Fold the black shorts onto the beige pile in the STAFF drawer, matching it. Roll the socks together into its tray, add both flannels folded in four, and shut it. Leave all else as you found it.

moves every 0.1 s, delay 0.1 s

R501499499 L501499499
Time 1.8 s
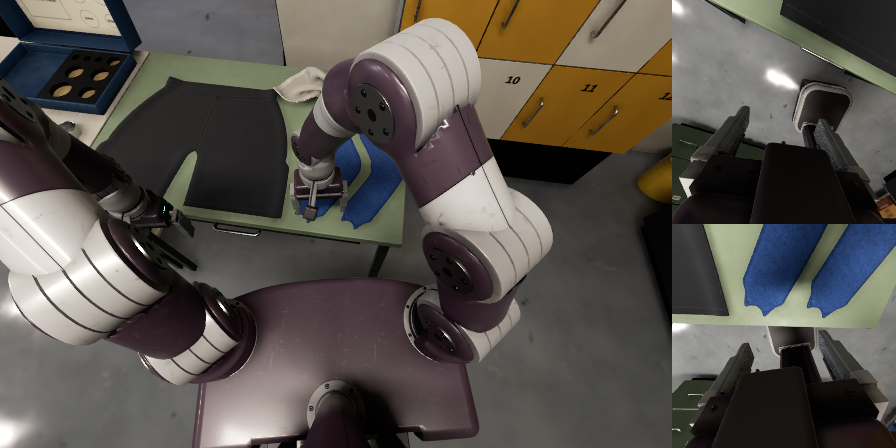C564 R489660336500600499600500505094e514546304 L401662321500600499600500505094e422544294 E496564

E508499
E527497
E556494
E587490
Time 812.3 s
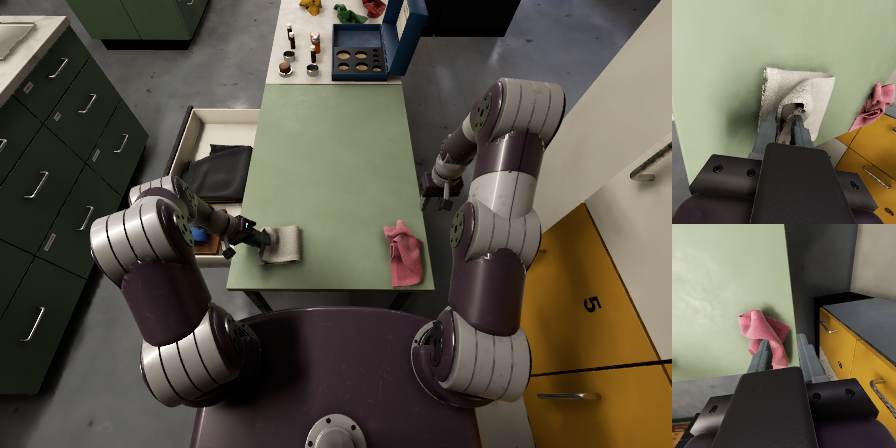C560 R566685369500600500600500502038e559570331 L442718356557582502582443503030e422611324 E500560

L487475498499501515500
L493474499501504514500
L498477499503507512504
L500479499503509510500
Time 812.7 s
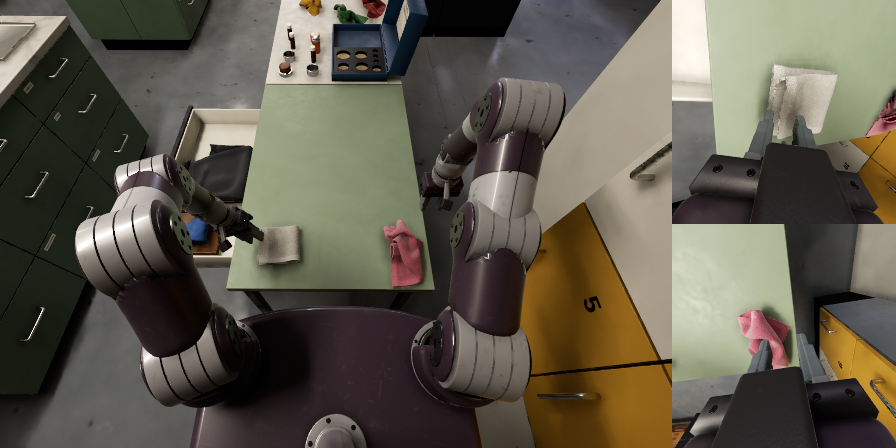C560 R566685369500600500600500502038e559570331 L437708356538592502592462499034e426596322 E500560

L500480499503509510500
L500479500503509510500
L500480500503509509500
L500488499502505506500
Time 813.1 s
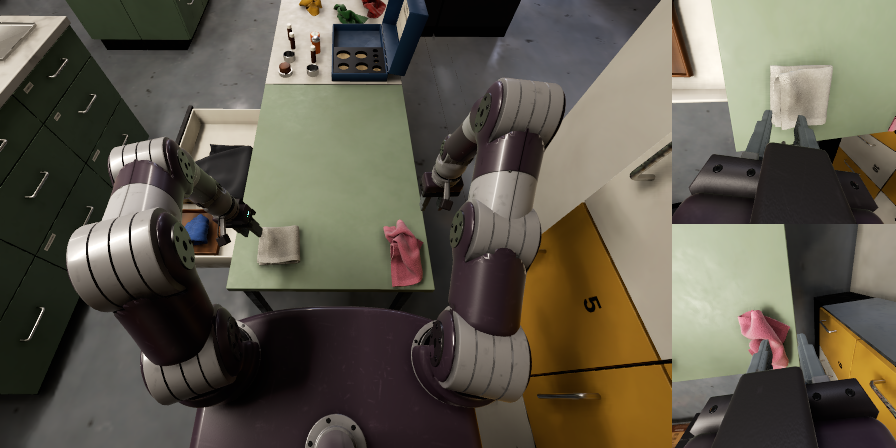C560 R566685369500600500600500502038e559570331 L437699356524597503596477484034e432584320 E500560

L500496499
hold
hold
hold
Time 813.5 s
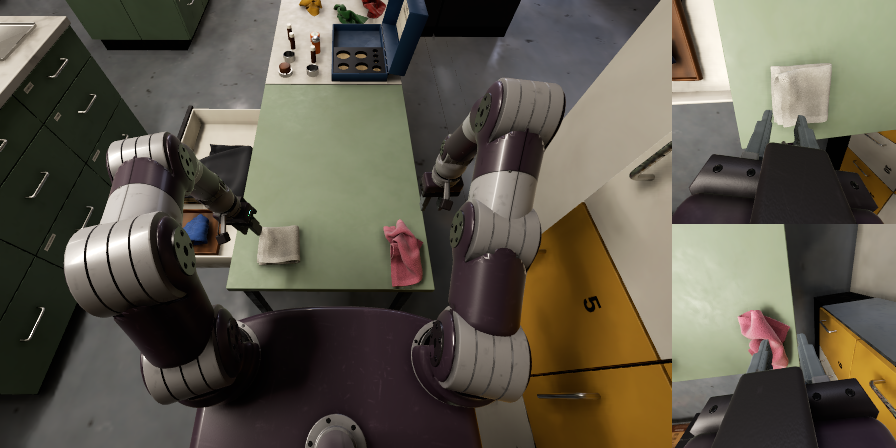C560 R566685369500600500600500502038e559570331 L437698356520598504596481481034e434581319 E500560

hold
L500499498
L499499498
hold
hold
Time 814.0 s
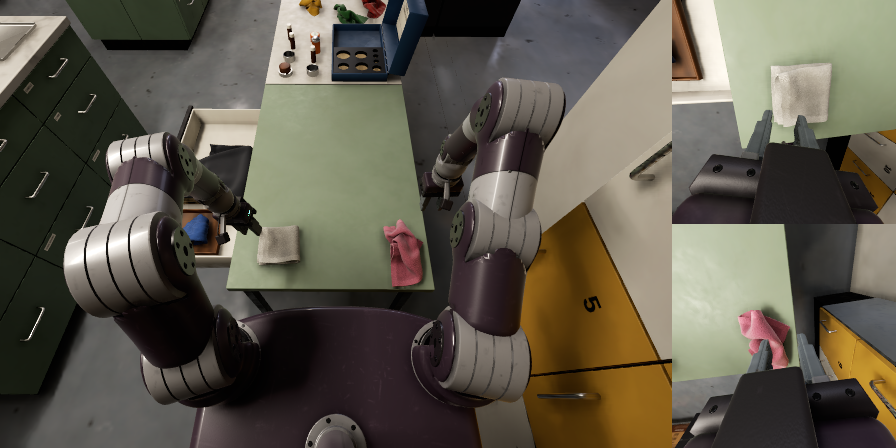C560 R566685369500600500600500502038e559570331 L436698356521598504596481481034e434581319 E500560

hold
L521499496500508502500
L542499493501516505500
L549499491501518506500
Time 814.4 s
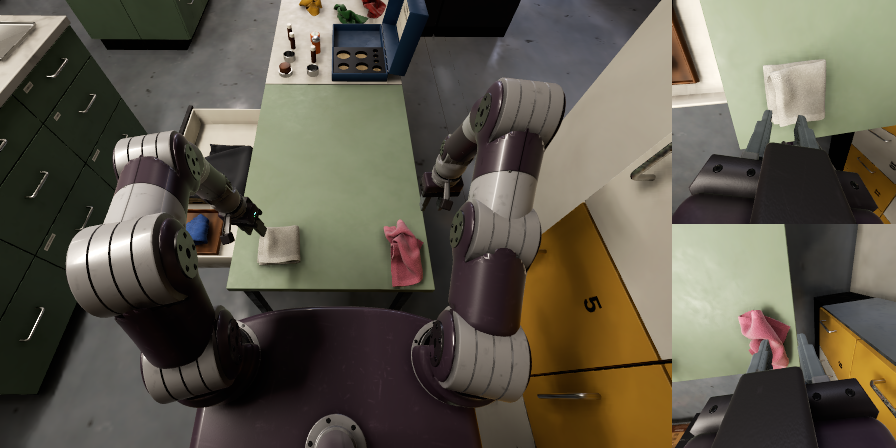C560 R567685369500600500600500502038e559570331 L443698355518598502595483473034e437580319 E500560

L549499492501518505500
L548499492501518505500
L547499492501518505500
L547499492501518505500
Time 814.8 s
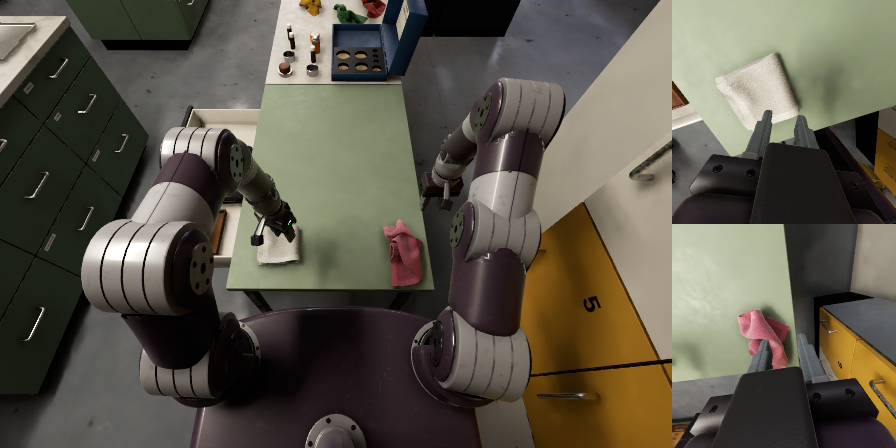C560 R566685369500600500600500502038e558570331 L463698352510600500585492448034e452578319 E500560

L548499492501518505500
L548499492501518505500
L547500492501518504500
L546502488500516502500
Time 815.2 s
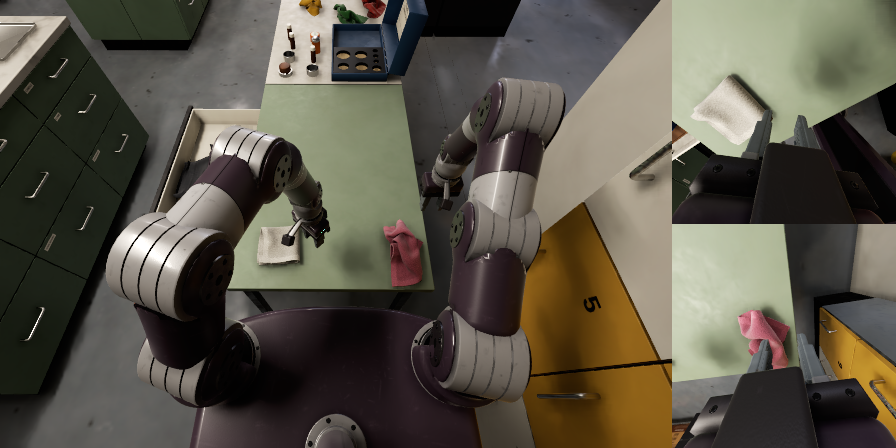C560 R566685369500600500600500502038e558570331 L484698349501600500567499426034e469578318 E500560

L544505483500515500500
L542507481500515499500
L542506481500514499500
L542506481500514499500
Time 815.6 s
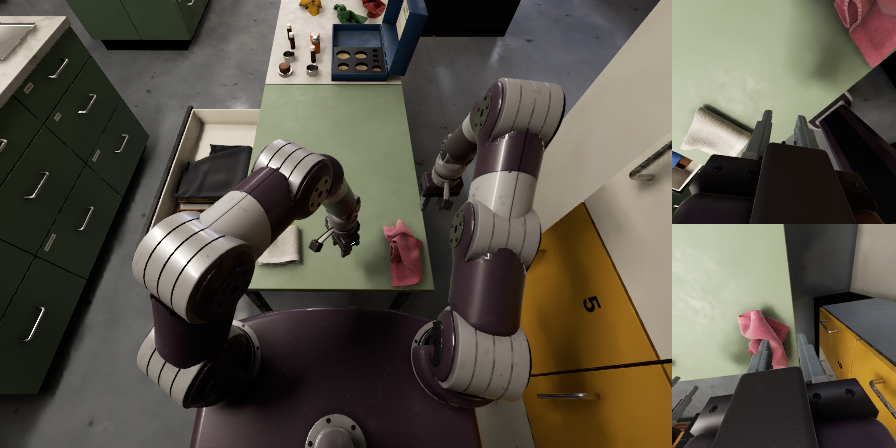C560 R566685369500600500600500502038e558570331 L503700341499600500549500413034e482581314 E500560

L542507482500515499500
L542507481500515499500
L542506481500514499500
L542506481500514499500
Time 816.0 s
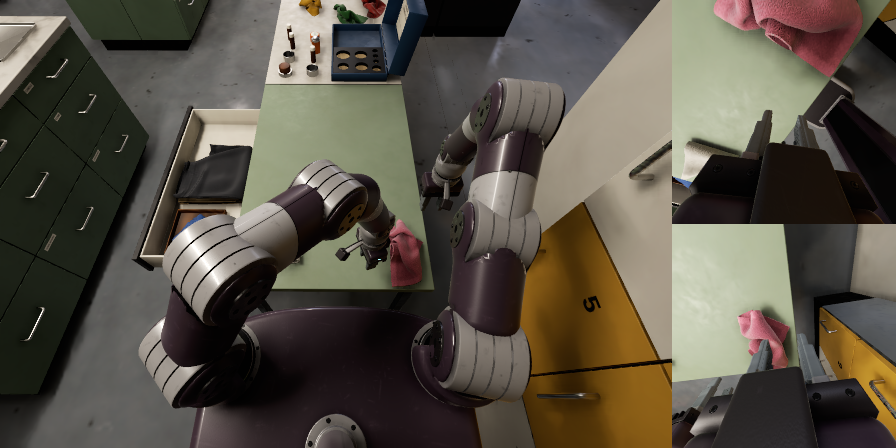C560 R566685369500600500600500502038e558570331 L522703333499600501528501404034e494585308 E500560

L542506481499514499500
L542506481499514499500
L539506482500514499500
L524504489500509499500
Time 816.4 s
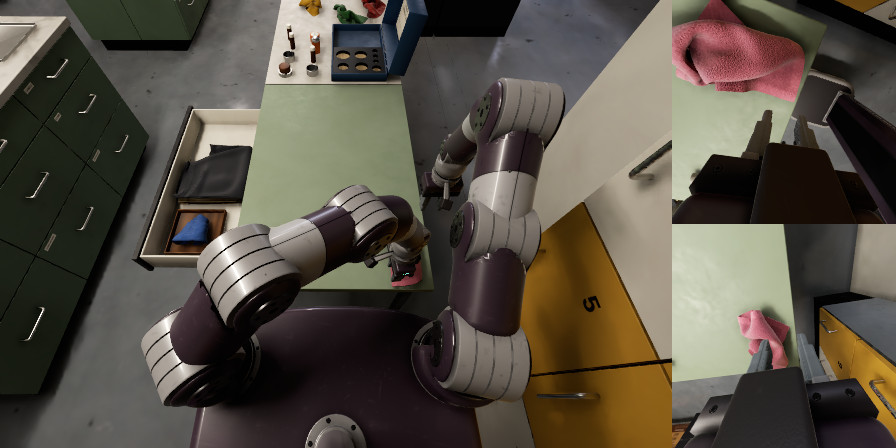C560 R566685369500600500600500502038e558570331 L540707325499600500507500400034e504592302 E500560

hold
L500499499
hold
hold
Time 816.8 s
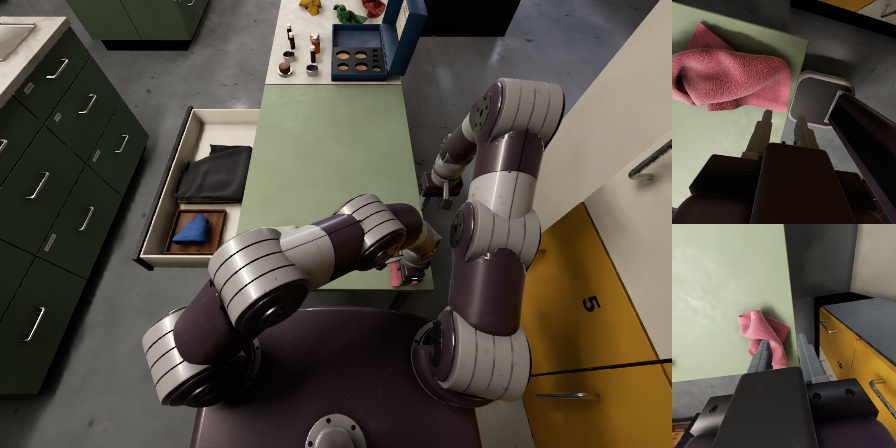C560 R566685369500600500600500502038e558570331 L544707324500600500502500400034e508595300 E500560

hold
L500513500
L499527501
L499532502
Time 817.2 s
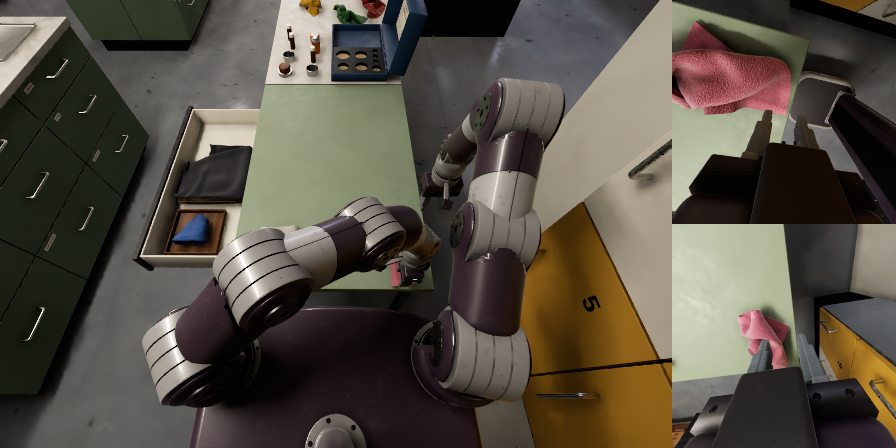C560 R566685369500600500600500502038e558570331 L544712324500600500502500400034e508597301 E500560

L499531502
L499524500
L499515499
L499506499
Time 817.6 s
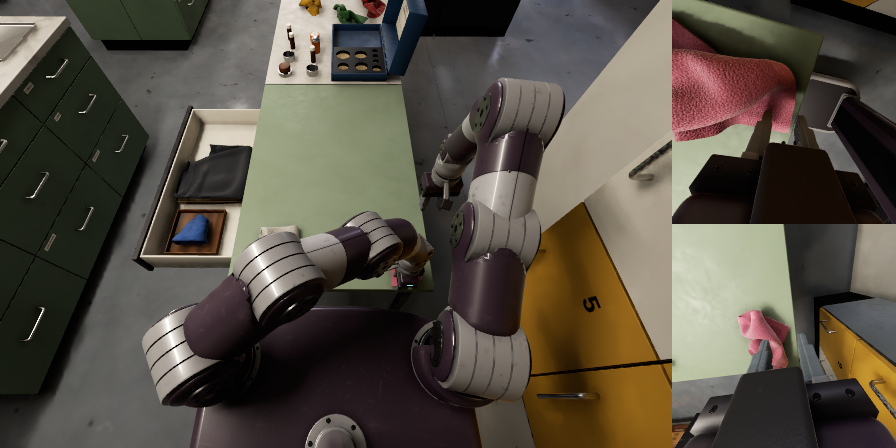C560 R566685369500600500600500502038e558570331 L544724324500600500502500400034e509609302 E500560

hold
L499502499
hold
L499502499500500500492
L498502501
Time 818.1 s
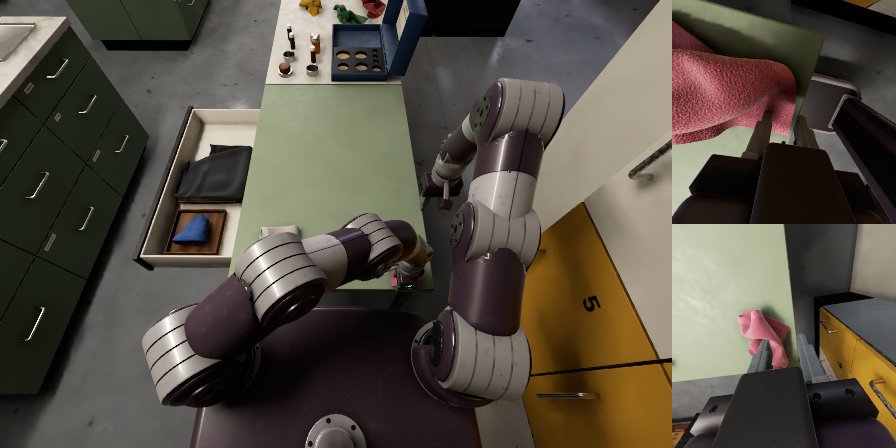C560 R566685370500600500600500502038e558570331 L544724325500600500502500400034e510610302 E500560

L498502503500500500490
L498502504
L498501504499500500492
L498501504
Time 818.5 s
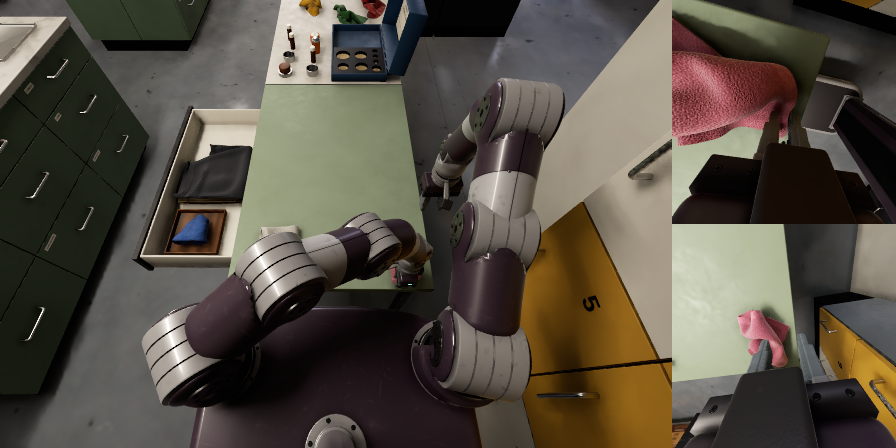C560 R566685370500600500600500502038e558570331 L545724327500600501502501400010e509610303 E500560

L498502504500500500495
L498502503500500500495
L498502501
L498502501
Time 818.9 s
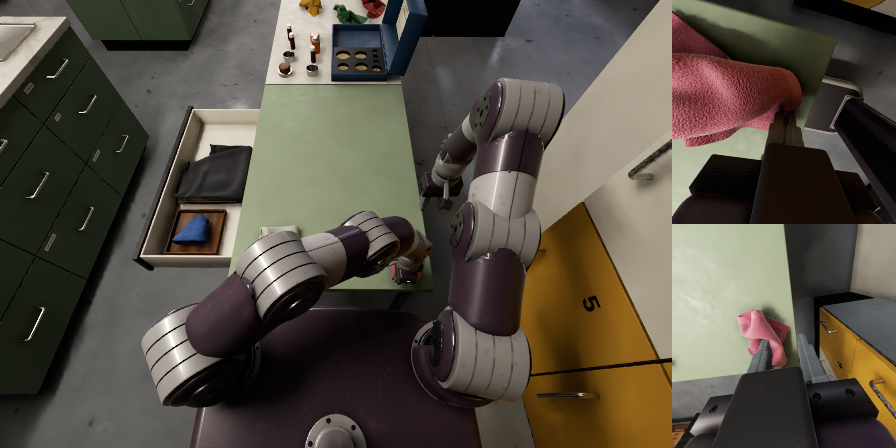C560 R566685370500600500600500502038e558570331 L545724328500600500502500400005e509611304 E500560

hold
L498502499500500500490
hold
hold
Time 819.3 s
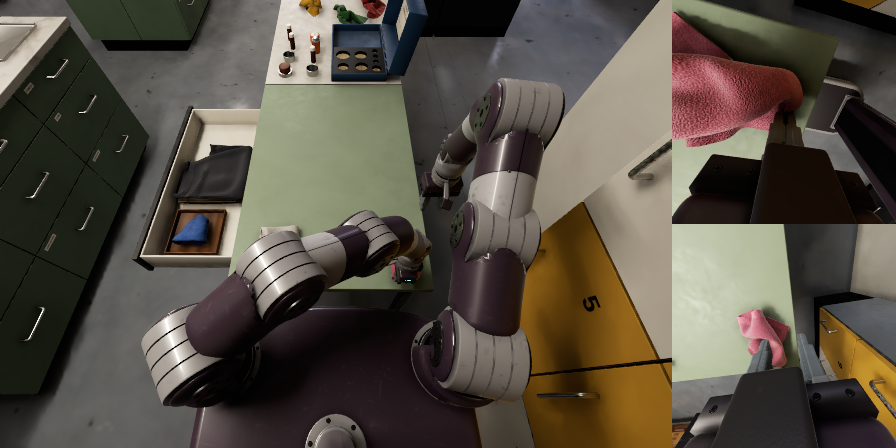C560 R566685370500600500600500502038e558570331 L545724329500600500502500400005e509611304 E500560

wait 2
L493495500500499500500
L488488501
L487483502499499500500
L487483502499498501500
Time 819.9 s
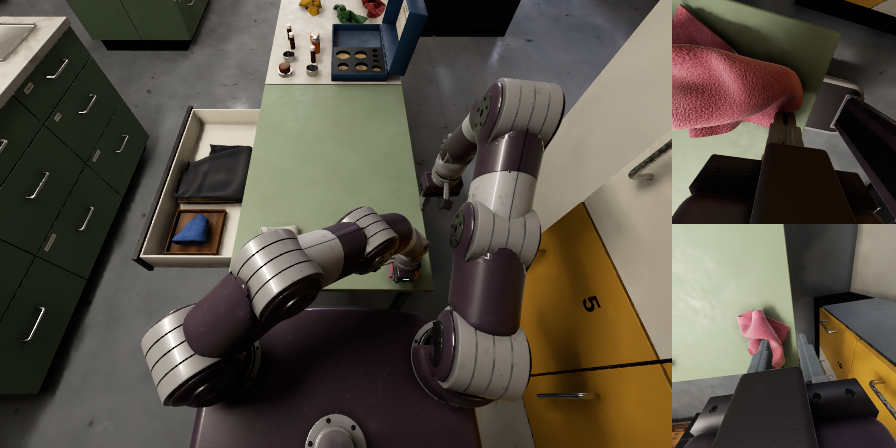C560 R566685369500600500600500502038e558570331 L542722329501600501502501400005e508608304 E500560

L483486503500498501500
L478489503500497500500
L475491503500497500500
L475491504500497501500
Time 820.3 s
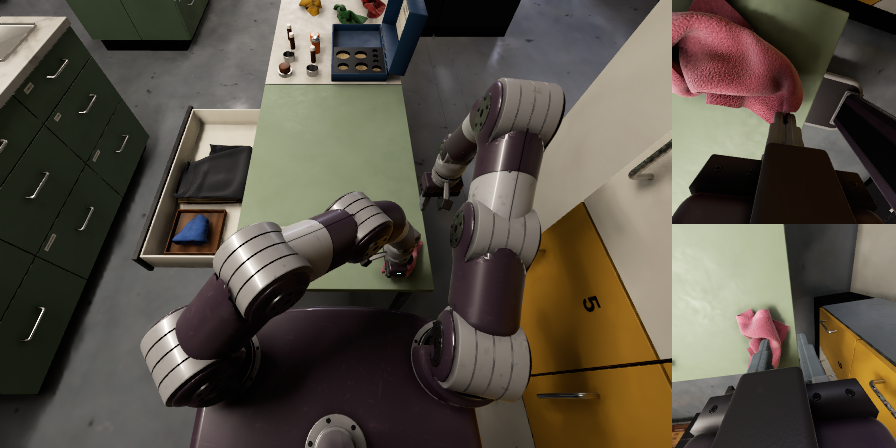C560 R566685369500600500600500502038e558570331 L535716331500600500506500400005e504600306 E500560

L475491504500497501500
L475491503500497500500
L475491503500497500500
L477492503500497501500
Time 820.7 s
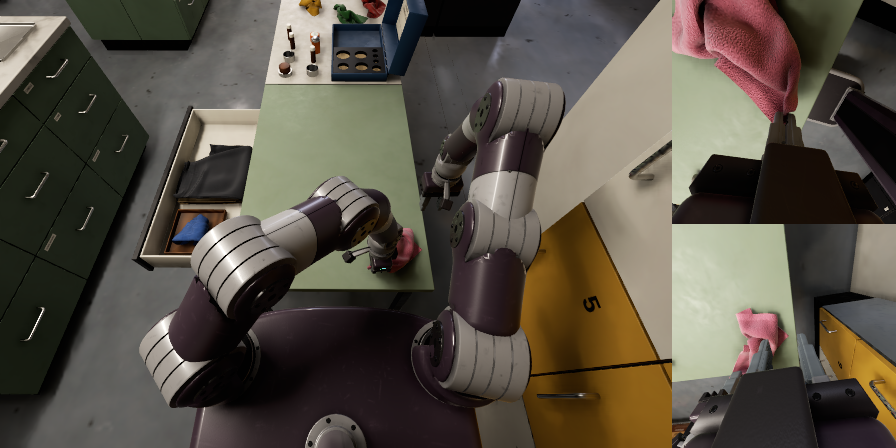C560 R566685369500600500600500502038e558570331 L524712333501600500510500400005e498594309 E500560

L485495502
L495498500
hold
hold
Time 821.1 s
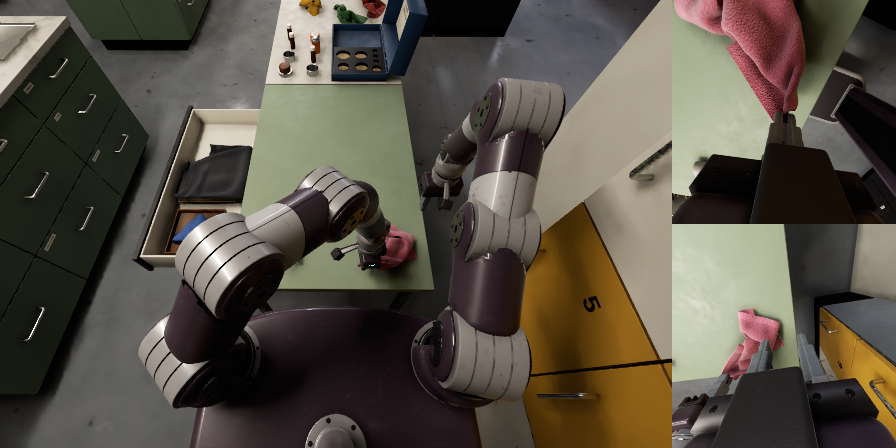C560 R566685369500600500600500502038e558570331 L518710334500600500512500401005e495590310 E500560

hold
R499501497501492500500
R499504494501484500500
R499505492501482500500
